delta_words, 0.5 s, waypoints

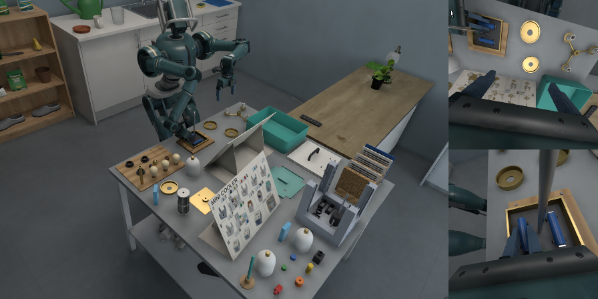R -120 1162 1535, 48 70 53, 73 1 -68, 17. L 77 909 1604, 0 100 0, 69 0 73, 110. Base. Camera 1193, 5 63 77, 100 -8 0

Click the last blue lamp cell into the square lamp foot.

R down 16 tipaway 0 close 17 B500500500
